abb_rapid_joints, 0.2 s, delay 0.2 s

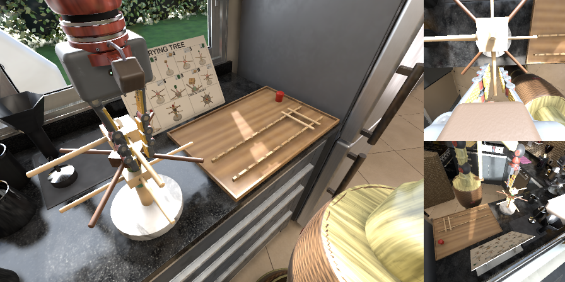R joints -44 -1 23 94 0 63 40, 401 356 282, 1 0 -100, 7 -100 0, 22. Torso joints 262. Camera 115 404 536, 61 -43 -67, -58 -81 -1
MoveAbsJ [-43.9,-1.1,23.5,94.0,-0.4,63.3,40.3], vmax, fine, tool0;
g_MoveTo 21.7;
Set_torso [261.9];

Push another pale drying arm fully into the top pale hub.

MoveAbsJ [-43.8,-1.5,22.4,93.2,-0.4,65.5,40.1], vmax, fine, tool0;
